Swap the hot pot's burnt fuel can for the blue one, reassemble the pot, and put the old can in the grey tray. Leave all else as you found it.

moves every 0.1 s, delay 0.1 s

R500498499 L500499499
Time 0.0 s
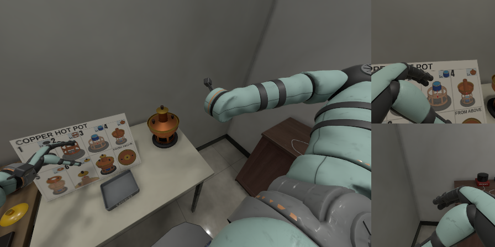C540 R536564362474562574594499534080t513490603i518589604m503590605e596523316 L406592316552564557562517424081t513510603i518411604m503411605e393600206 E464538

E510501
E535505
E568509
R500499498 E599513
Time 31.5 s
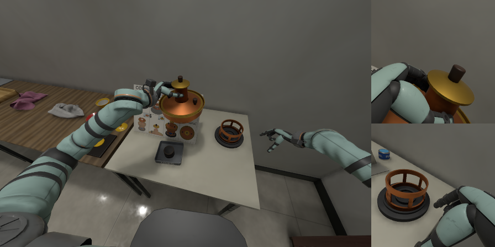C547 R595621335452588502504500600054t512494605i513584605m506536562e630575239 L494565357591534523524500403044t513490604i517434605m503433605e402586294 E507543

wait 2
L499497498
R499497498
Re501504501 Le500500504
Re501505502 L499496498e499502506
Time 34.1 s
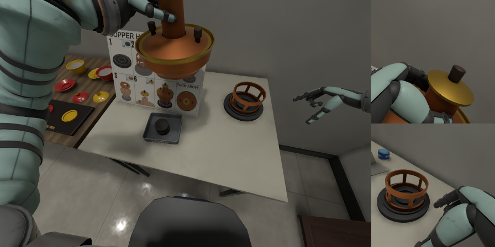C557 R592574312453588501504500600054t512494605i513584605m506536562e634535217 L491517334591534523524500403044t512490604i517434605m503433605e401551298 E507543

Re502524503 Le502505510
Re501518504 Le502504508
R499498498e501512504 Le502504506
R499499498e500508505 L498499498
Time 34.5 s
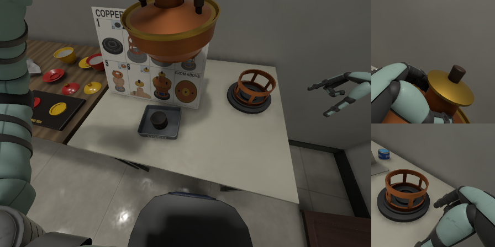C560 R591565307453588502504500600054t512494605i513584605m506536562e634536213 L491508329591534523524500403044t512490604i517434605m503433605e400542296 E507543

Re500504503
L499499499
hold
hold
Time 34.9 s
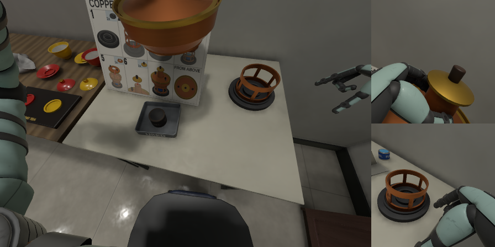C561 R591562306452588502503500600054t512494605i513584605m506536562e634535211 L490506328591534523524500403044t512490604i517434605m503433605e401540295 E507543

hold
hold
hold
Re501509505
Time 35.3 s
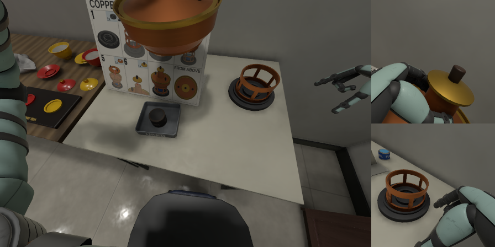C561 R591562306452588502503500600054t512494605i513584605m506536562e634535212 L491506328591534523524500403044t512490604i517434605m503433605e401541295 E507543

Re502522508
Re501529509
Re500531511
Re498527513
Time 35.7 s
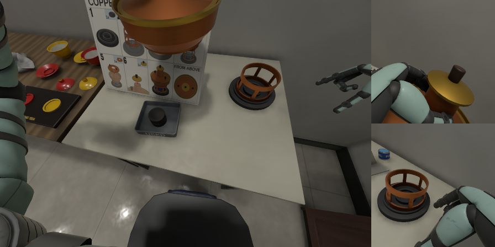C561 R591562306452588502504500600054t512494605i513584605m506536562e635547214 L490506328591534523524500403044t512490604i517434605m503433605e401540295 E507543

hold
hold
hold
B500501503
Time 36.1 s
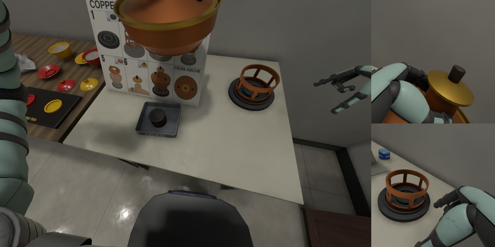C561 R591563306452588501503500600054t512494605i513584605m506536562e634551216 L491506328591534523524500403044t512490604i517434605m503433605e401541295 E507543

B502504515
B504508532
B505512547
B506515558
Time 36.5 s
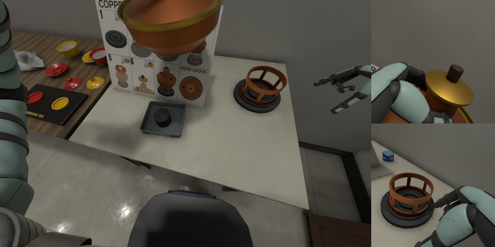C561 R591563306452588502503500600054t512494605i513584605m506536562e632551220 L490506328591534523524500403044t512490604i517434605m503433605e396541294 E507543

B506517563
B506516562
B505514556
B505512545
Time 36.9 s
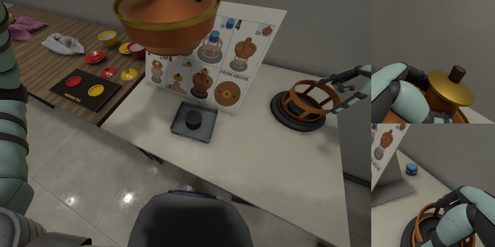C561 R591562306453588501503500600054t512494605i513584605m506536562e634551219 L490506328591533523524500403044t512490604i517434605m503433605e399541293 E507543

B503508530
B501503513
hold
hold
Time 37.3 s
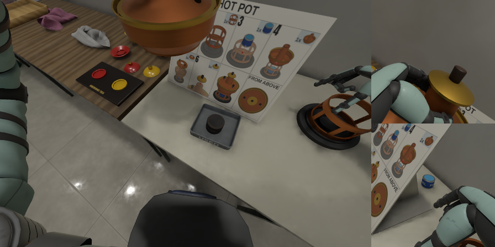C561 R591562306453588501503500600054t512494605i513584605m506536562e635551216 L491506328591533523524500403044t512490604i517434605m503433605e401541295 E507543

hold
hold
hold
hold
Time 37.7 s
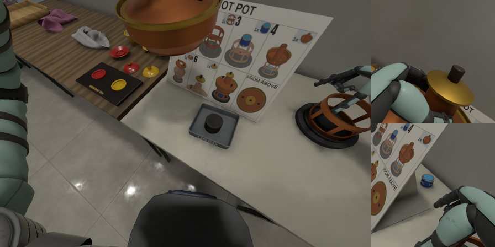C561 R591563306452588501503500600054t512494605i513584605m506536562e634551216 L491506328591534523524500403044t512490604i517434605m503433605e401541295 E507543

hold
hold
E492497
E469486
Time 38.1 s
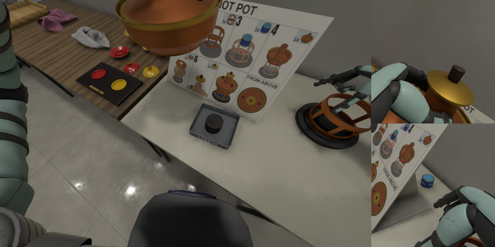C561 R591563306452588501503500600054t512494605i513584605m506536562e634551217 L490506328591534523524500403044t512490604i517434605m503433605e400541295 E507543

E436471
E406456
E389449
E390449
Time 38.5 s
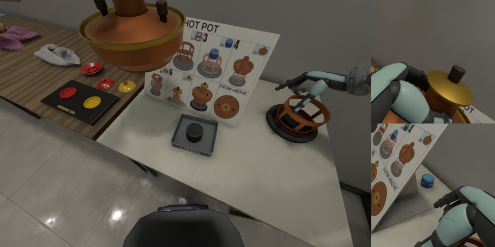C553 R567565325454588488476500597054t512494605i513584605m506536562e633553251 L464508319582534547550500413044t512490604i517434605m503433605e387543264 E491536

E410459
E444474
hold
hold
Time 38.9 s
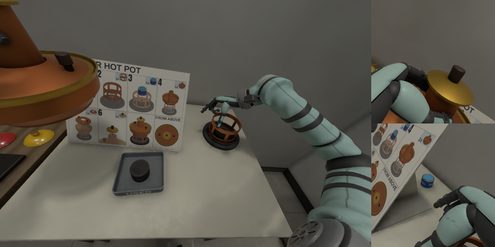C541 R530569340461588473444500583054t512494605i513584605m506536562e617557293 L435512298560534572577500436044t512490604i517434605m503433605e382547219 E470526

hold
hold
hold
hold
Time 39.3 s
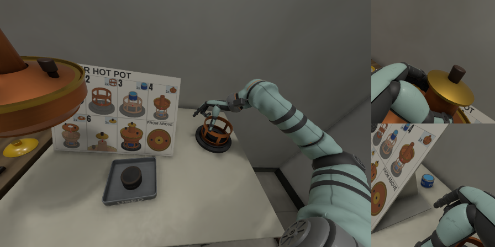C540 R527569340461588472442500582054t512494605i513584605m506536562e616558295 L434513297559534573578500437044t512490604i517434605m503433605e382547217 E468526

R498499505
R495501514
R491502523500499500500
R488504531
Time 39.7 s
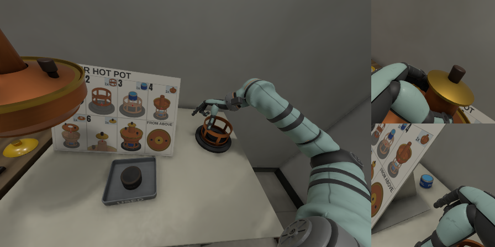C540 R526570345461588472442500581054t512494605i513584605m506536562e613556299 L434513297559534574578500437044t512490604i517434605m503433605e382547217 E468526

R484506539501498500500e470511528
R479507543501497500500e459520533
R474508543501497500500
R470509542501496500500
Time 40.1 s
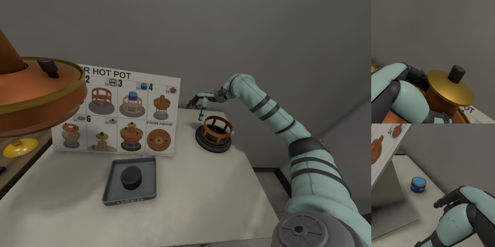C540 R518573363463588470439501579054t512494605i513584605m506536562e597561312 L434513297559534574578500437044t512490604i517434605m503433605e382547217 E468526

R466510539501495500500
R463511534501495500500
R458512528501496500500
R454512521502496500500
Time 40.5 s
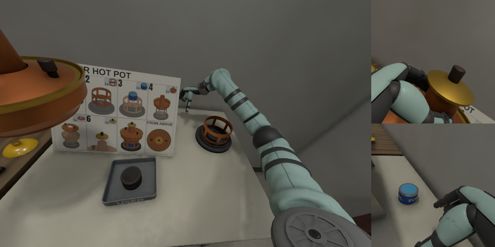C540 R503579379465588467433501574054t512494605i513584605m506536562e573564322 L434513297559534574578500437044t512490604i517434605m503433605e382547216 E468526

R451512510502497500500
R451512500501498500500
R456510494
R464507491
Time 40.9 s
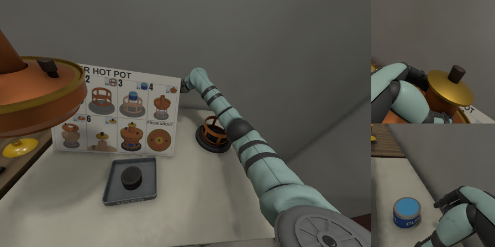C540 R482585383467588466429501571054t512494605i513584605m506536562e554564324 L434513297559534574578500437044t512490604i517434605m503433605e382547216 E468526

R474504490501500501500
R484503492
R493501495
hold
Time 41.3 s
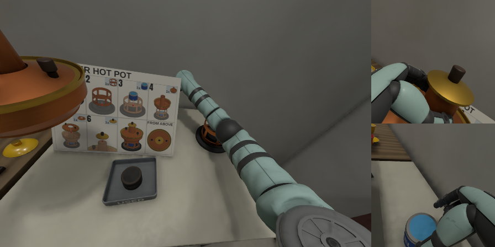C540 R472587381467588466429500570054t512494605i513584605m506536562e549565323 L434513297559534573578500437044t512490604i517434605m503433605e382547216 E468526

hold
hold
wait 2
R501497498
hold
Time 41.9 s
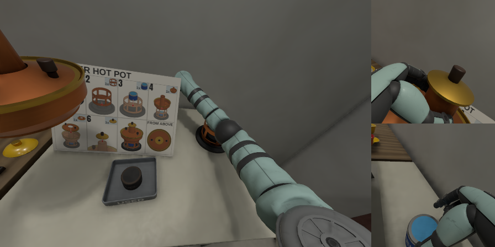C540 R472587381466588466429500571054t512494605i513584605m506536562e549565323 L434513297559534573578500437044t512490604i517434605m503433605e382547216 E468526

hold
hold
R500506499500499500500t500505500i500495500
R499514500t500511500i500489500
R500514500t500511500i500489500
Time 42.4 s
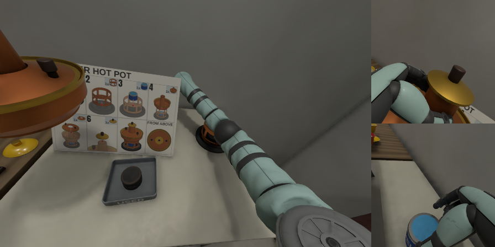C540 R471591381467588466429500570045t512499605i513578606m506536562e548566323 L434513297559534573578500437044t512490604i517434605m503433605e382547216 E468526

R500510499t500510500i500490500
R501504498t500510500i500489500
Rt500499500i500499500
Rt500503500i500497500m500500499
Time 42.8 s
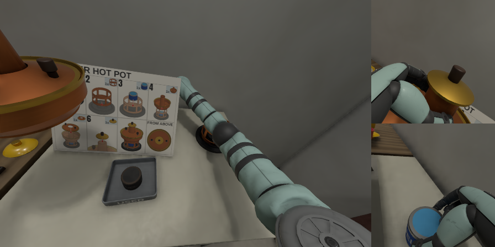C540 R471594381467588466429500570035t513506605i513571606m506536562e547567323 L434513297559534573578500437044t512490604i517434605m503433605e382547216 E468526

Rt500504500i500495500m500500497
Rt500505500
R501497498t500505500i501494500m500500497
R501492498m500500497
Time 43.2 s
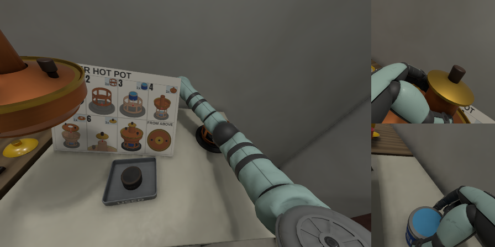C540 R471594381467588466429500570035t513506605i513571606m506536559e548567323 L434513297559534573578500437044t512490604i517434605m503433605e382547216 E468526

R503487499
R511487500m500500498
R521489500500501500500
R533488501
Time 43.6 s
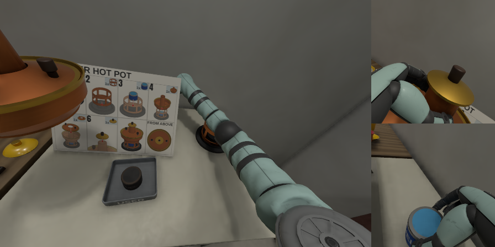C540 R476589382467588466429500571035t513506605i513571606m506536556e552566323 L434513297559534573578500437044t512490604i517434605m503433605e383547216 E468526

R542485501500501500500
R547482500500502500500m500501499
R550480498500503500500
R550477495500504500500
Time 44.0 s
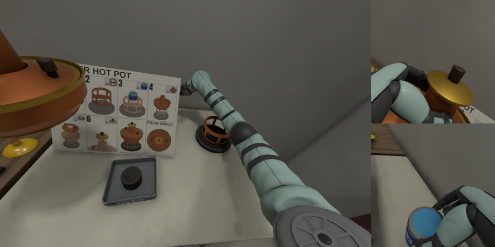C540 R496583382466588468432500573035t513506605i513571606m506537555e568566322 L434513297559534573578500437044t512490604i517434605m503433605e382547216 E468526

R549475493500504500500
R547472489499505500500
R544470484499505500500
R541469478500505500500
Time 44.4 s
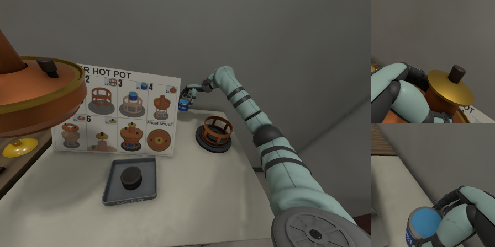C540 R516572378463588471437500578035t513506605i513571606m506537555e587561317 L434513297559534573578500437044t512490604i517434605m503433605e382547216 E468526

R538469473500505500500
R536473467499505500500
R536480463499504500500
R537493464499503500500e540488464
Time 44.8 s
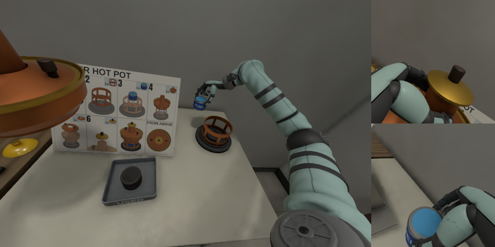C540 R532561365461588474444500583035t513506605i513571606m506537555e607551305 L434513297559534573578500437044t512490604i517434605m503433605e382547216 E468526

R538505467499502500500e532505467
R536511474499501500500
R532512481499501500500
R524510488
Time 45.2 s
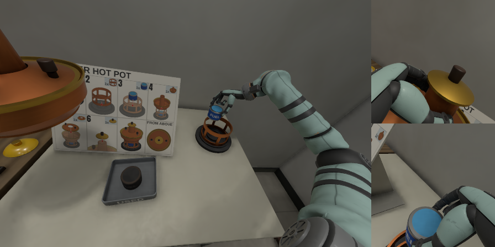C540 R547565355460588475446500584035t513506605i513571606m506537555e618557292 L434513297559534573578500437044t512490604i517434605m503433605e382547217 E468526

R516506492
R508502495
R503500497
hold
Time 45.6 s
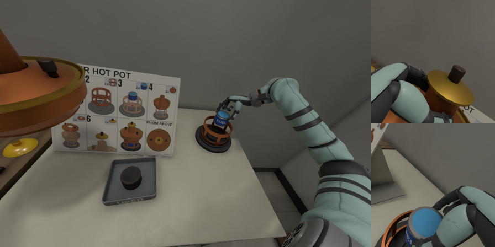C540 R551568353460588474446500584035t513506605i513571606m506537555e620560289 L434513297559534573578500437044t512490604i517434605m503433605e382547217 E468526

hold
hold
hold
R499497498
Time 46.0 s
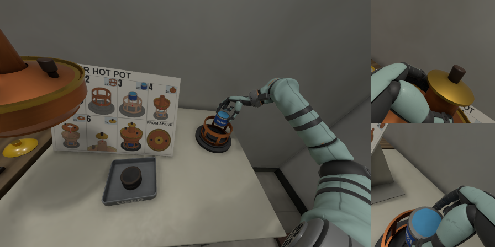C540 R551568353460588474446500584035t513506605i513571606m506537555e620560289 L434513297559534573578500437044t512490604i517434605m503433605e382547217 E468526

hold
R499498498
hold
hold
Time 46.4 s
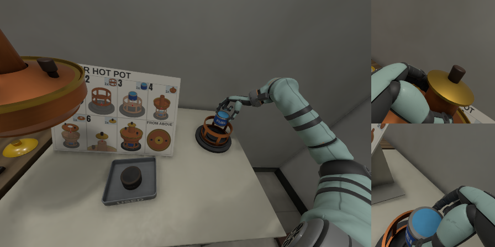C540 R551568353460588474446500584035t513506605i513571606m506537555e620560289 L434513297559534573578500437044t512490604i517434605m503433605e382547217 E468526

R500504498
R500510498t502505500i500495500
R501518499
R501524499
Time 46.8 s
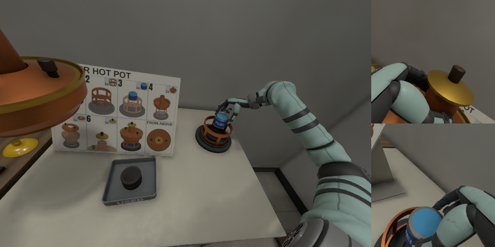C540 R551573353460588474446500584035t514506605i513571606m506537555e620563289 L434513297559534573578500437044t512490604i517434605m503433605e382547217 E468526

R500526499
R500526498
R500520498t499505500
R500515498
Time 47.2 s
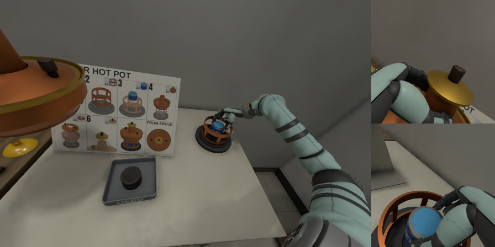C540 R551585353460588474446500584035t514506605i513571606m506537555e619570286 L434513297559534573578500437044t512490604i517434605m503433605e382547217 E468526

R501510499
R500506498
R500504498e497507501
R500504499
